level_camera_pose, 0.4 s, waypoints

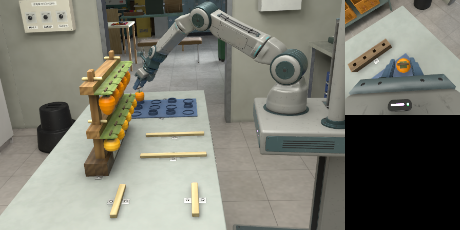R -199 488 1697, -51 79 35, 57 0 82, 42. Base. Camera 581, -2 36 93, 100 5 0
R450622674449579535557500582042 B500500500

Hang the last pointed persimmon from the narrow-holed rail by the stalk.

R450622674449579535557500582030
